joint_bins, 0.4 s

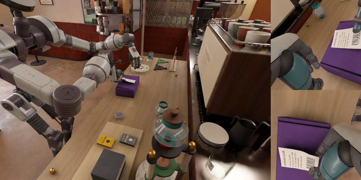R joints 92 18 -82 109 62 -79 -151, 628 210 125, 43 74 -52, -27 -45 -85, 7, tips 21 39 153, 23 78 155, 9 54 92. L joints 55 55 -18 101 78 -78 -24, 706 382 154, 1 1 -100, -69 72 0, 25, tips 21 -35 153, 30 -81 154, 6 -80 154. Torso joints 483. Base. Camera 853 -775 693, -9 82 -57, 99 12 1

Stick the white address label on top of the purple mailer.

127 129 127 128 127 129 128 15 128 128 128 129 128 127 128 128 128 128 128 128 128 128 128 128 54 128 128 128 128 128 128 128 128 128 128 128 128 128
